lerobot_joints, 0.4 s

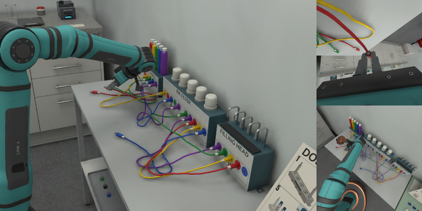R joints -30 5 108 45 85 -117, 483 425 99, -53 50 -68, -69 -72 0, 13. Camera 240 -906 710, 29 84 -46, 95 -32 2
{"j1.pos": -30.1, "j2.pos": 5.1, "j3.pos": 107.9, "j4.pos": 44.6, "j5.pos": 85.2, "j6.pos": -117.4, "grip.pos": 11}

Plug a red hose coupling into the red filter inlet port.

{"j1.pos": -26.9, "j2.pos": -0.9, "j3.pos": 109.3, "j4.pos": 48.3, "j5.pos": 75.5, "j6.pos": -102.2, "grip.pos": 0}
